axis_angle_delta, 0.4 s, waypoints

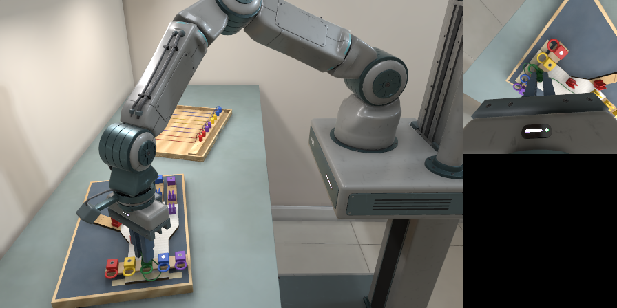R 559 326 70, 1 0 -100, 81 -59 1, 11. Base. Camera 389 839 569, 1 -87 -49, -100 0 -1

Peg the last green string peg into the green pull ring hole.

position: -0.1 -0.1 -0.1; rotation: -0.70 0.71 0.01 0.7; gripper: 2.3
base: 0.0 0.0 0.0
